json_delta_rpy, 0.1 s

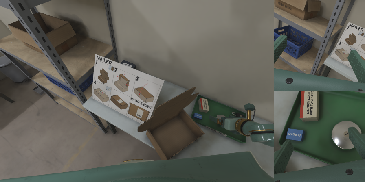R 314 -477 99, 63 -4 -78, -9 -100 -1, 99. L 196 492 326, 98 -16 -10, -15 -99 6, 110. Base. Camera 102 -7 693, 58 -6 -81, -10 -100 0

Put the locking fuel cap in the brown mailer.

{"right": {"position": {"x": -0.1, "y": -13.6, "z": -1.5}, "rotation": {"roll": 0.3, "pitch": -0.2, "yaw": -2.5}, "grip": 0.95}}
